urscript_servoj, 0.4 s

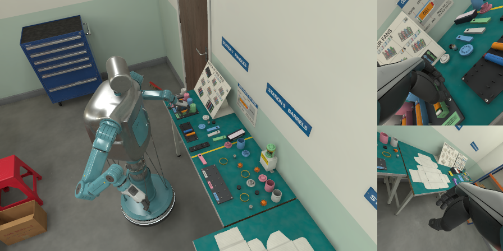R joints -21 50 63 132 59 -101 23, 287 -521 330, 1 0 -100, 91 -42 1, 38, tips 15 20 125, 21 73 125, 4 73 125. L joints -31 27 17 126 13 -60 30, 306 411 72, 4 2 -100, -92 -38 -4, 24, tips 15 -27 124, 21 -66 125, 4 -66 125. Torso joints 397. Base. Camera 712 -1126 1536, -17 68 -71, 98 17 -7
servoj([-0.3752, 0.8687, 1.0969, 2.3058, 1.0265, -1.7632, 0.3967]) # right
rq_move(154) # right
set_thumb([0.015, 0.020, 0.125]) # right
set_index([0.021, 0.073, 0.125]) # right
set_middle([0.004, 0.073, 0.125]) # right
servoj([-0.5377, 0.4702, 0.2905, 2.2042, 0.2194, -1.0388, 0.5302]) # left
rq_move(191) # left
set_thumb([0.015, -0.027, 0.124]) # left
set_index([0.021, -0.066, 0.125]) # left
set_middle([0.004, -0.066, 0.125]) # left
set_torso([0.397])
set_base([0.000, 0.000, 0.0000])

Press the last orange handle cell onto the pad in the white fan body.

servoj([-0.5361, 0.6265, 0.1957, 2.1775, 0.3939, -0.9031, 0.3692]) # left
rq_move(190) # left
set_base([0.000, 0.000, -0.0001])
